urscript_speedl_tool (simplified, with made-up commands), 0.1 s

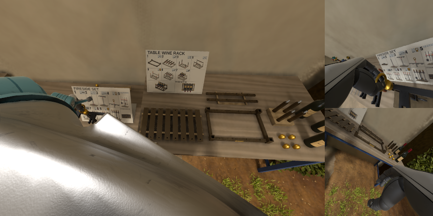R 399 688 -222, 0 100 0, 55 1 84, 50, tips 15 14 125, 21 80 125, 4 79 125. L -433 612 366, 0 100 0, 64 0 -77, 1, tips 17 -41 121, 21 -56 124, 4 -58 124. Base. Head 33 59. Camera 1619, 0 85 52, 100 0 0

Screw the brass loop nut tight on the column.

right: speedl(in_tool([0.000, 0.000, 0.000, 0.00, 0.00, 0.00]), a=5)
right: rq_move(121)
right: set_thumb([0.000, 0.000, 0.000])
right: set_index([0.000, 0.000, 0.000])
right: set_middle([0.000, 0.000, 0.000])
left: speedl(in_tool([0.003, -0.005, -0.002, 0.03, -0.02, 1.13]), a=5)
left: rq_move(235)
left: set_thumb([-0.001, 0.020, 0.003])
left: set_index([0.000, 0.000, 0.000])
left: set_middle([0.000, 0.000, 0.000])
set_base([0.000, 0.000, 0.00])
set_head([0.00, 0.00])
